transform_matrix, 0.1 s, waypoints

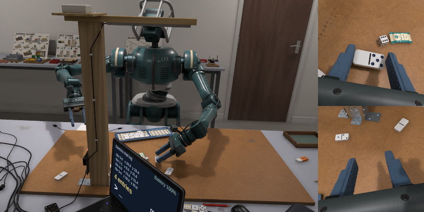R 545 -308 152, 69 33 -65, 43 -90 0, 44. L 611 56 39, 8 -79 -61, -99 -11 1, 50. Base. Camera 1583 71 646, -93 -2 -36, -3 100 3
right matrix: 0.583 0.431 0.689 0.545 0.276 -0.903 0.331 -0.308 0.764 -0.003 -0.645 0.152; gripper: 0.044
left matrix: 0.071 -0.994 0.083 0.611 -0.605 -0.109 -0.789 0.056 0.793 0.006 -0.609 0.039; gripper: 0.050
base: 0.000 0.000 0.000

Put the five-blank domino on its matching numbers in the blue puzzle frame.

right matrix: 0.583 0.431 0.689 0.545 0.276 -0.903 0.331 -0.307 0.764 -0.003 -0.645 0.152
left matrix: 0.071 -0.994 0.088 0.600 -0.604 -0.113 -0.789 0.045 0.794 0.003 -0.608 0.055; gripper: 0.046
